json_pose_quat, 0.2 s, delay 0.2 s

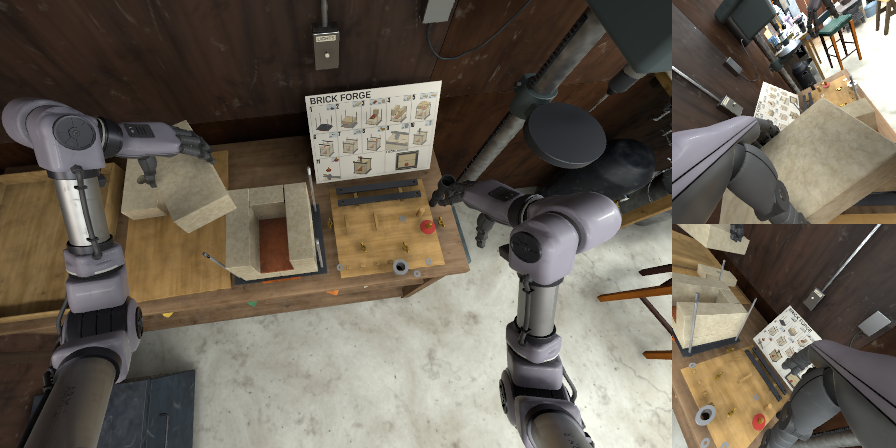R 450 -269 361, 0 0 -100, 86 50 0, 96, tips 15 -12 123, 26 104 125, 5 107 125, -16 106 122, -40 102 103. L 550 333 396, 3 6 -100, -53 85 4, 96, tips 15 9 123, 27 -115 118, 5 -114 121, -17 -114 117, -41 -106 101. Base. Head 0 68. Camera 216 0 934, 37 0 -93, 0 -100 0
{"right": {"position": [0.450, -0.269, 0.361], "rotation": [0.001, -0.498, -0.867, -0.001], "gripper": 0.096, "thumb": [0.015, -0.012, 0.123], "index": [0.026, 0.104, 0.125], "middle": [0.005, 0.107, 0.125], "ring": [-0.016, 0.106, 0.122], "little": [-0.040, 0.102, 0.103]}, "left": {"position": [0.550, 0.333, 0.396], "rotation": [0.021, -0.273, 0.961, 0.024], "gripper": 0.096, "thumb": [0.015, 0.009, 0.123], "index": [0.027, -0.115, 0.118], "middle": [0.005, -0.114, 0.121], "ring": [-0.017, -0.114, 0.117], "little": [-0.041, -0.106, 0.101]}, "base": [0.000, 0.000, 0.000], "head": [-0.001, 1.195]}

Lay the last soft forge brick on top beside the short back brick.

{"right": {"position": [0.450, -0.270, 0.361], "rotation": [0.000, -0.498, -0.867, -0.002], "index": [0.026, 0.106, 0.124], "little": [-0.039, 0.101, 0.104]}, "left": {"position": [0.550, 0.332, 0.399], "gripper": 0.094, "thumb": [0.014, -0.026, 0.127], "index": [0.028, -0.101, 0.123], "middle": [0.005, -0.100, 0.123], "ring": [-0.018, -0.105, 0.120]}, "base": [-0.001, -0.119, 0.119]}
